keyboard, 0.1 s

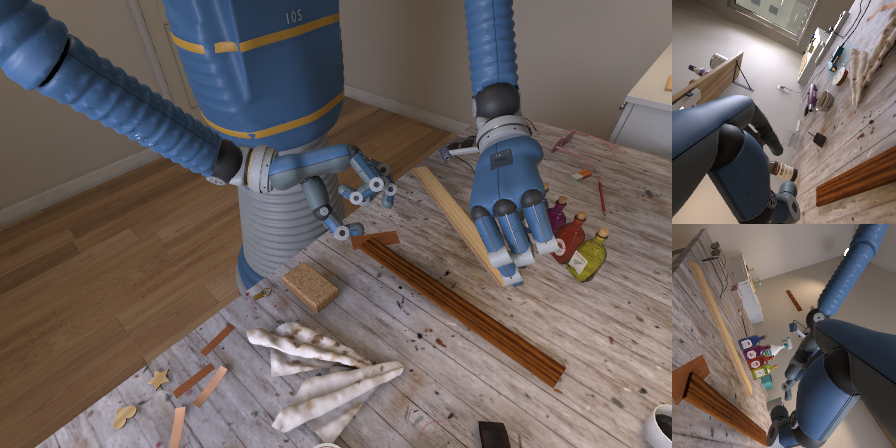R 58 476 542, 66 62 -44, 75 -48 45, 32, tips 29 35 182, 29 115 184, 11 70 120, -18 65 106. L 287 473 390, 32 76 -56, 49 37 79, 32, tips 29 -35 181, 29 -115 183, 10 -70 120, -18 -65 107. Camera 623, -3 67 74, 100 4 0

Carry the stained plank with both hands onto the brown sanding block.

R> d7 f13 w3 k4 q2 j3 thumb 0 -1 1 L> a1 f13 s6 i1 e2 l5
